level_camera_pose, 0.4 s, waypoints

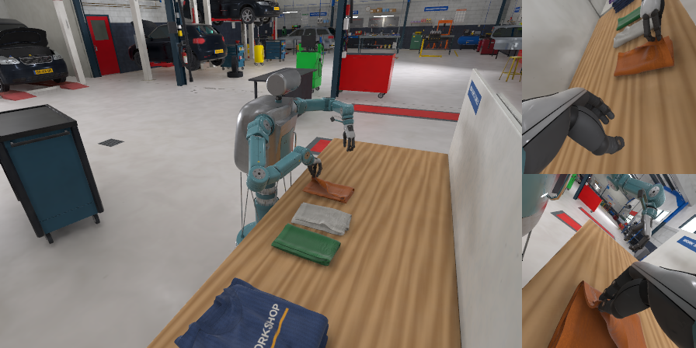R 277 736 1431, 13 98 13, 72 -19 67, 0, tips 14 38 125, 21 50 126, 2 49 124. L 503 671 1654, -3 99 14, -21 -14 97, 37, tips 15 -21 124, 21 -72 126, 4 -72 126. Base. Camera 1623, -1 45 89, 100 3 0
R569684608513598513572481567000t500500500i500500500m500500500 L626668663497599514479486597037t500500500i500500500m500500500 B500500500

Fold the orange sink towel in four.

R563692604516596523557472577000t506540479i497474486m503490494 Lm500499501
